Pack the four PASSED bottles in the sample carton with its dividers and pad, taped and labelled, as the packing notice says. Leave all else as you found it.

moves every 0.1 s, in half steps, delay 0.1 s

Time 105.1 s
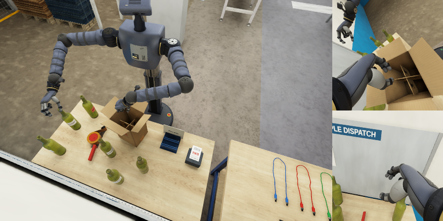C557 R325712388529575441458455422052t515513624i523580625m506580625r490540566l478539560e321668513 L433726403504600498594495466023t515472624i523435626m506434625r490460566l478460559e529666406

R432530520524506537500e501510504
R437532527527500535500e501510502
R444530532529496531500e501510504
R452532536531492526500e501508504
R460530537531488524500e501510502
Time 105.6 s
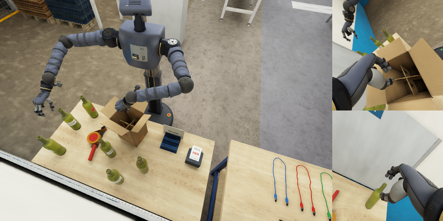C557 R306721395500592460469462413052t515513624i523580625m506580625r490540566l478539560e321671513 L433726403504600498594495466023t515472624i523435626m506434625r490460566l478460559e529666406

R468528538530484522500e501510502
R474526538528478519500e500506500
R480522539526476513500e501506504
R487520538524474511500e501508504
R492518535520472510500e502512506
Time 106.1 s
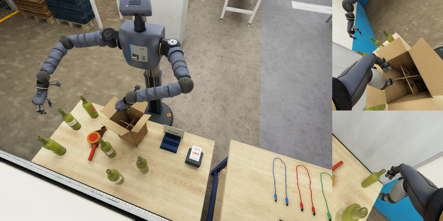C557 R297728406487598484490483402052t515513624i523580625m506580625r490540566l478539560e321673514 L433726403504600498594495466023t515472624i523435626m506434625r490460566l478460559e529666406

R495514532518470506500
R498510530514468504500
R501506527511468504500
R501504524508470504500
R505502522506472501500e501512502
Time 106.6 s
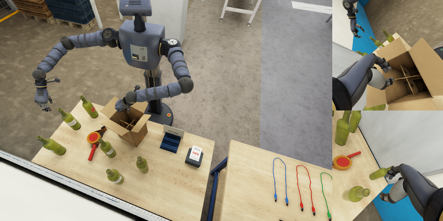C557 R296732415484599495519498402052t515513624i523580625m506580625r490540566l478539560e321675515 L433726403504600498594495466023t515472624i523435626m506434625r490460566l478460559e529666406

R505502519503474500500
R505502516503476500500
R503498513500480500500
R503498510500482500500
R503498508500484500500
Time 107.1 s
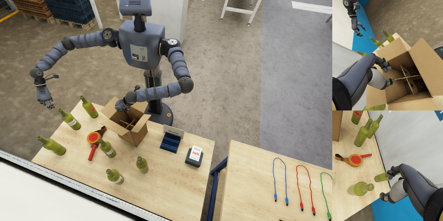C557 R297732420484599494541501409052t515513624i523580625m506580625r490540566l478539560e322676516 L433726403504600498594495466023t515472624i523435626m506434625r490460566l478460559e529666406

R504498505499488498500
R501498504497492500500
R501500504
hold
hold
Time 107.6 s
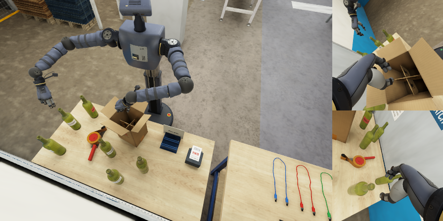C557 R297732421485598491550500413052t515513624i523580625m506580625r490540566l478539560e322677516 L433726403504600498594495466023t515472624i523435626m506434625r490460566l478460559e529666406

hold
R500512500502500499500
R502526499
R502542499
R500548500
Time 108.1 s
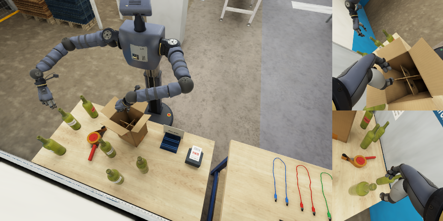C557 R298736421486599492550500413052t515513624i523580625m506580625r490540566l478539560e322678515 L433726403504600498594495466023t515472624i523435626m506434625r490460566l478460559e529666406

R498542501
R500530500
R500516500
hold
hold
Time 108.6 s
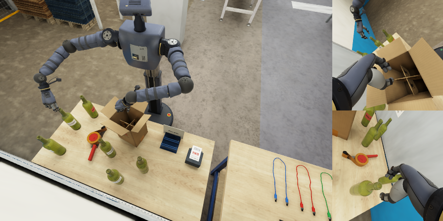C557 R297745421486599492550500413052t515513624i523580625m506580625r490540566l478539560e322681514 L433726403504600498594495466023t515472624i523435626m506434625r490460566l478460559e529666406

hold
R503514500t500506500i500495500m500495500
R504530502
R504542502t500505500i500495500m500495500
R501546502t500504500i500496500m500495500
R500540500t500504500i500496500m500495500
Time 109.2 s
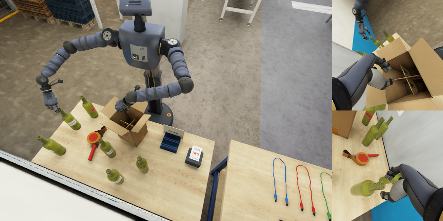C557 R298750421485599492550500413042t515519624i523575625m506575625r490540566l478539560e323683513 L433726403504600498594495466023t515472624i523435626m506434625r490460566l478460559e529666406

R500530500t500504500i500496500m500495500
R502518499t500504500i500496500m500495500
Rt500504500i500496500m500495500
Rt500505500i500496500m500495500
R501498502t500499500i500496500m500495500
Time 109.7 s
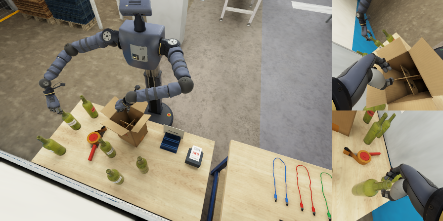C557 R298757421486599492550500413030t515524625i523569625m506567625r490540566l478539560e324686512 L433726403504600498594495466023t515472624i523435626m506434625r490460566l478460559e529666406

Ri500496500m500495500
Ri500495500m500501500
R500500500i500495500m500502500
Rt500506499i500499499m500497499
Rt501514497i499496498m500492498r500500498l501500498
Rt501514497r500500497
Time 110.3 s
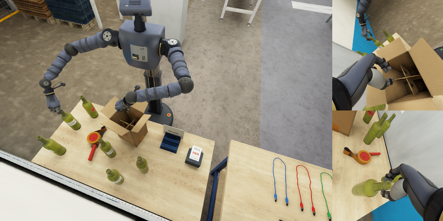C557 R298757421485599492550500413026t515523625i524563626m506564625r490540566l478539560e324686512 L433726403504600498594495466023t515472624i523435626m506434625r490460566l478460559e529666406

R500498500t501516496i499492498m500492497r500500497l501500497 L503498498
R501492502t501518495i499491497m499491496r500500497 L515494493
R501484502r500500497l501500497 L533486487
R507472499t501519495i499491497m499490496r500500497 L552478479
R513456497t502521494i498490497r500500497l500500498 L566472474e552488515
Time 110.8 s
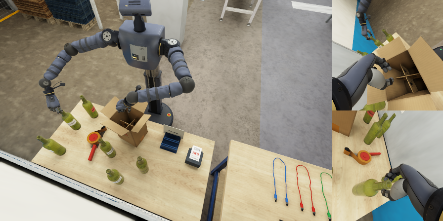C557 R298756421486599492550500413023t515525624i524563625m506562625r490540561l479539556e324686512 L436725401505600498594495466023t515472624i523435626m506434625r490460566l478460559e532665407

R525438496t502524493i498488497m500489495r500501497l500500498 L575470469e556486517
R533426497t502525492i498488496m500488494l500500498 L578468469
R542420495500498500500l500501498 L573470470
R548414493r499501499 L565474472
R555410492500498500500 L550480479
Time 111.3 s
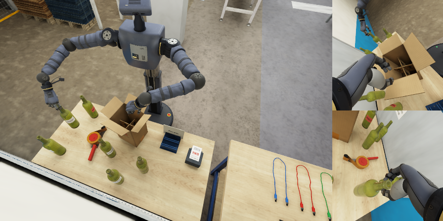C557 R305741420485599492551500414022t515526624i524563625m506562625r490541558l479540552e322679517 L455717393504600498594495466023t515472624i523435626m506434625r490460566l478460559e547663412

R559408491 L534486486
R561406490500498500500m500488495r500501499l500501499 L518492494
R562406492 L506496498
R559406491500498500500
R559406491
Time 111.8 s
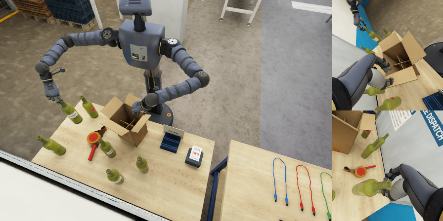C557 R320717418485599491552500414022t515526624i524563625m506562625r490542556l478541551e321672519 L462713389504600498594495466023t515472624i523435626m506434625r490460566l478460559e552663415

R562406492502498499500 L501500502
R562406492502496499500
R562406492
R564406490
R565408489500498500500
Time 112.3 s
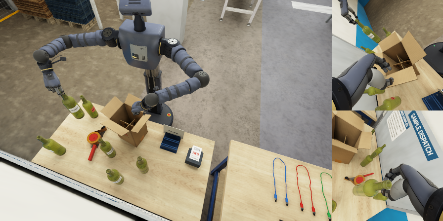C557 R337692415486599492554501416022t515526624i524563625m506562625r490542556l478541551e321671512 L462713389505600498594495466023t515472624i523435626m506434625r490460566l478460559e552663415

R568414490e505480442
R574420490499498498500 Le497494500
R581424490
R587434488500498500500
R591444487
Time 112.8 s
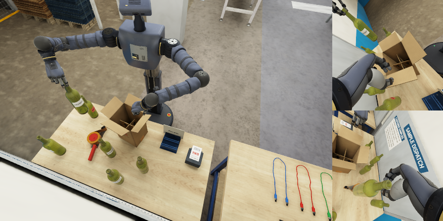C557 R356670412486599491555500416022t515526624i524563625m506562625r490542556l478541551e323665497 L462713389504600498594495466023t515472624i523435626m506434625r490460566l478460559e552662415

R598454486500496500500
R603464485
R603474485500498500500
R606482485
R608490486500498500500
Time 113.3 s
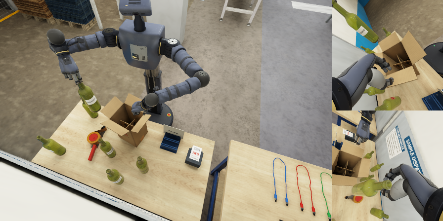C557 R382659408486599491557501418022t515526624i524563625m506562625r490542556l478541551e331659477 L462713389505600498594495466023t515472624i523435626m506434625r490460566l478460559e552662415

R608494486
R600502485499498498500
R590512485499498498500e539488456
R573522489e534494466
R554528491500498500500
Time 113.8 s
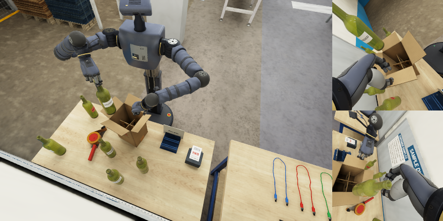C557 R410660404486599491558500419022t515526624i524563625m506562625r490542556l478541551e343655460 L463713389504600498594495466023t515472624i523435626m506434625r490460566l478460559e552662415

R533532494
R518530496
R507522499
R500514500
R498506501
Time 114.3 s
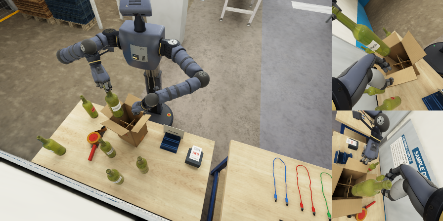C557 R418668402486599491559501419022t515526624i524563625m506562625r490542556l478541551e347658456 L463713389504600498594495466023t515472624i523435626m506434625r490460566l478460559e552662415

hold
hold
hold
hold
hold
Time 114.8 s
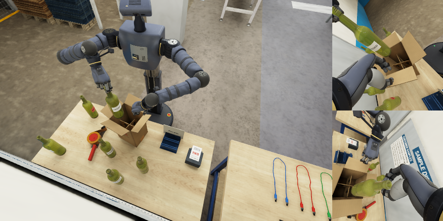C557 R418670401486599491559501419022t515526624i524563625m506562625r490542556l478541551e347659456 L463713389504600498594495466023t515472624i523435626m506434625r490460566l478460559e552662415

R500494503
hold
hold
hold
R507496499 L518498496
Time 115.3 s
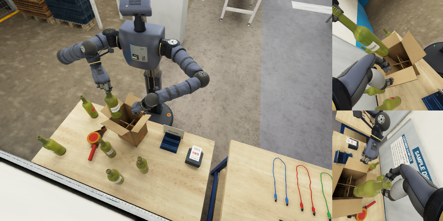C557 R418669402487599491559500419022t515526624i524563625m506562625r490542556l478541551e347659456 L463713389504600498594495466023t515472624i523435626m506434625r490460566l478460559e552662415

R512496496500502500500 L538498490e524496514
R521496491500504500500 L559500484e535496521
R529496488500504500500 L572500479
R535496483499506498500 L575500476
R540496479499508498500 L570500476
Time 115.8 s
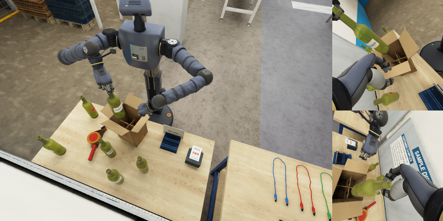C557 R422669400487599491557501418022t515526624i524563625m506562625r490542556l478541551e350658454 L474713386504600498594495466023t515472624i523435626m506434625r490460566l478460559e559662419

R541496478502508499500 L555500482
R540496479502506499500 L537498489
R533496484499506498500 L519498495
R526496487
R517494492499502498500
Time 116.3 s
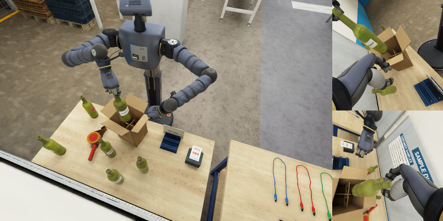C557 R432669394487599493552500414022t515526624i524563625m506562625r490542556l478541551e359656447 L487713381504600498594495466023t515472624i523435626m506434625r490460566l478460559e565664423

R510494497500502500500t501524492m499487493r500501500
R504496499500502500500
hold
hold
hold
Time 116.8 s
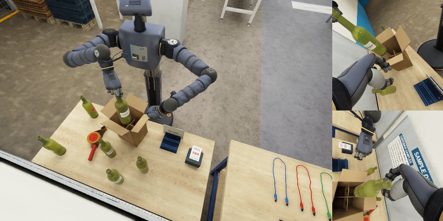C557 R435669392487599493550500413022t515526624i524563625m505562625r490543556l478541551e362655445 L487713381504600498594495466023t515472624i523435626m506434625r490460566l478460559e565664423

R498518501500500497500
R499540498
R499558496503500498500
R499566493
R498568491
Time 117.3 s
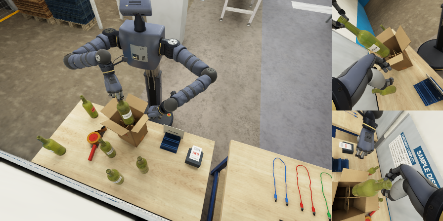C557 R435677392489599494550500413022t515526624i524563625m505562625r490543556l478541551e360660446 L487713382504600498594495466023t515472624i523435626m506434625r490460566l478460559e565664423

R499564488499500498500
R500564487e492532506
R501562489
R501554492500500500500
R501546494
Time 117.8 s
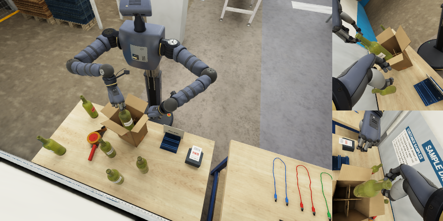C557 R435696388490599494550500413022t515526624i524563625m505562625r490543556l478541551e358671447 L487713382504600498594495466023t515472624i523435626m506434625r490460566l478460559e565664423

R499540498
R500540503
R500542503
R501546502
R501560502
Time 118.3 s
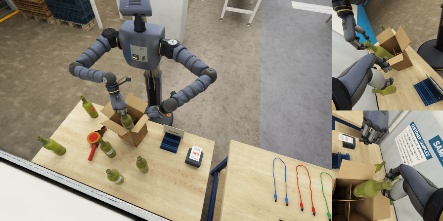C557 R435709387490599494550500414022t515526624i524563625m505562625r490543556l478541551e358678449 L487713382504600498594495466023t515472624i523435626m506434625r490460566l478460559e565664423

R500574503
R501584504e497542515
R499590506e500542516
R499590506e502544516
R501586504e504542515
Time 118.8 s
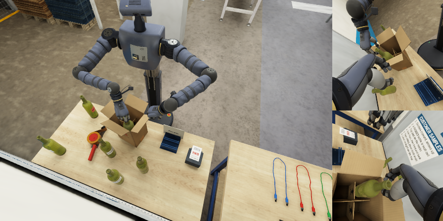C557 R435730388490599494550500414022t515526624i524563625m505562625r490543556l478541551e358689452 L487713381504600498594495466023t515472624i523435626m506434625r490460566l478460559e565664423

R501570504
R500554503
R501542502m501488495
R501538502
R501532502
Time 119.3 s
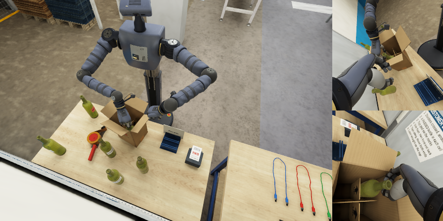C557 R435749388490599494550500414022t515526624i524563625m506562625r490543556l478541551e359698455 L487713381504600498594495466023t515472624i523435626m506434625r490460566l478460559e565664423

R500528503
R500514500
hold
R500502503
hold
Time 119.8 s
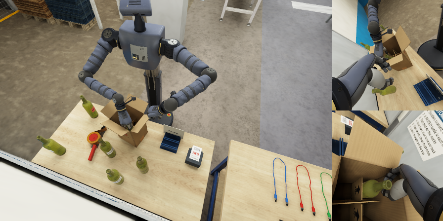C557 R435755388490599494550500414022t514526624i524563625m507562625r490543556l478541551e360701456 L487713382504600498594495466023t515472624i523435626m506434625r490460566l478460559e565664423

R499498498
hold
hold
hold
R501500502t503522493i498490497m499489495
R501502502t501509498i499496499m499495498
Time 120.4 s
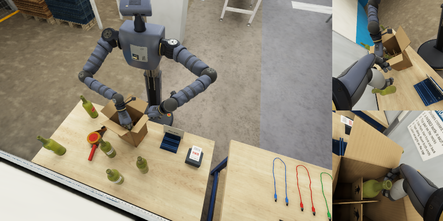C557 R435755388490599494550500413022t514526624i524563625m507562625r490543556l478541551e360701456 L487713382504600498594495466023t515472624i523435626m506434625r490460566l478460559e565664423

Rt500499500i500501500m500501500
Rt500498500i500502500m500502500
R498504501t500498500i500503500m501503500
Rt500497500i500504500m500504500
R500500500t500492500i500510500m500512500r500498503l500500502
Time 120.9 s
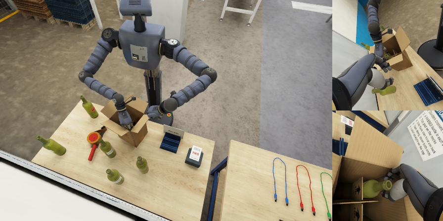C557 R435755389490599494550500414028t514522624i524565625m507564625r490543556l478541551e360702457 L487713382504600498594495466023t515472624i523435626m506434625r490460566l478460559e565664423

Rt501487499i500514500m499515500r500497504l500499503
Rt501491499r500498507l501498506
Rt501497500
Rt500502500i500503500r500500504l500500503
Ri500503500r500500502l500500502
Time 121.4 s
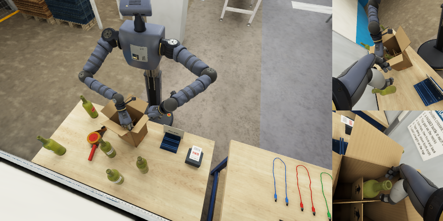C557 R435756389490599494550500414054t515511624i524579625m506580625r490540563l479539557e360702457 L487713382504600498594495466023t515472624i523435626m506434625r490460566l478460559e565664423

Rt500501500r500500502l500500502
R500498500
hold
R500496500
R503496500i500502500
R504488502
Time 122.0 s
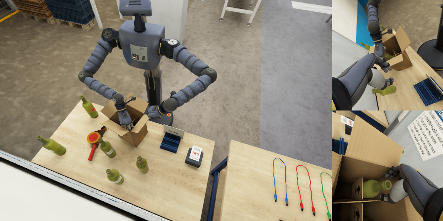C557 R435755389490599494550500413053t515512624i523580625m506580625r490540566l478539559e360702457 L487713382504600498594495466023t515472624i523435626m506434625r490460566l478460559e565664423

R504474505
R503462508i501502501
R505454509
R500444510i500499500
R497432512 L500500500
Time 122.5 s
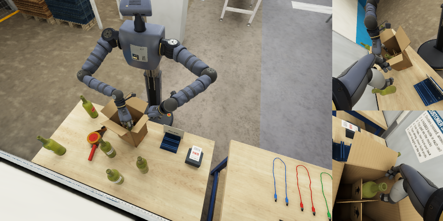C557 R436746390490599494550500414054t515512624i524583626m506580625r490540566l478539559e359699456 L487713382504600498594495466023t515472624i523435626m506434625r490460566l478460559e565664423

R496424514e485460491
R497424515i500499500
R497438512
R497456510
R498476504
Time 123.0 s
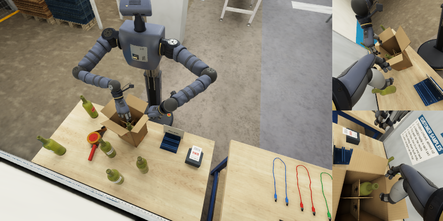C557 R435728394490599494550500414053t515512624i524581626m506580625r490540566l478539559e356690454 L487713382504600498594495466023t515472624i523435626m506434625r490460566l478460559e565664423

R498492501
hold
hold
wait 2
B500500502
B500500508
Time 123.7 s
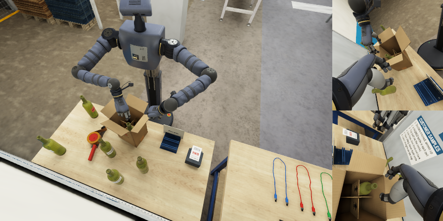C557 R435726394490599494550500414053t515512624i524580626m506580625r490540566l478539559e355688454 L487713382504600498594495466023t515472624i523435626m506434625r490460566l478460559e564664423

B500500518
B500500529
R506500501 L506500501 B500500540
B500500549
B500500557
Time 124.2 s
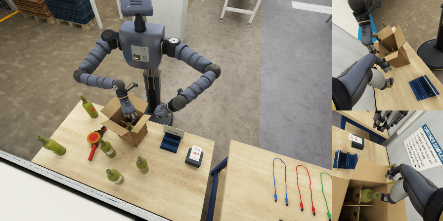C557 R447726392491599493559500419053t515512624i524580626m506580625r490540566l478539559e361689445 L500713385505600499597495475023t515472624i523435626m506434625r490460566l478460559e572664432

B500500564
B500500570
R501498502 L501500502 B500500575
B500500578
B500500579
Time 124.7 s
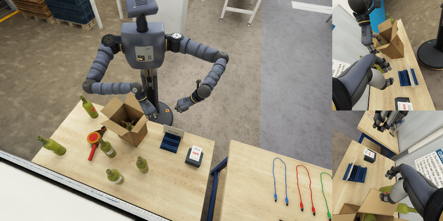C557 R481726392493599491577500437053t515512624i524580626m506580625r490540566l478539559e382689422 L534713399505600500600495501023t515472624i523435626m506434625r490460566l478460559e590664462

B500500579
L498498501 B500500578
B500500575
L498498501 B500500571
B500500565
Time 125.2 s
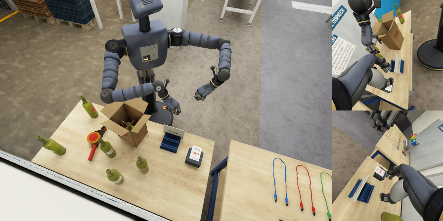C557 R516726403496599489592500462053t515512624i524580626m506580625r490540566l478539559e414688403 L565713425505600501595495530023t515472624i523435626m506434625r490460566l478460559e601664501

B500500558
B500500550
L496500498 B500500541
R496500498 B500500531
B500500521
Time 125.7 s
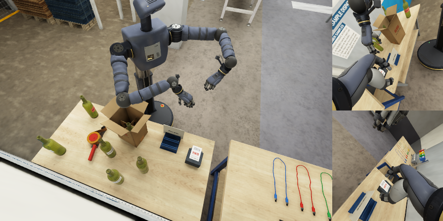C557 R538726416498599489598500480053t515512624i524580626m506580625r490540566l478539559e439688396 L581713447504600502588495548023t515472624i523435626m506434625r490460566l478460559e602664531

L498500497 B500500510
R498500497
hold
L499498498
hold
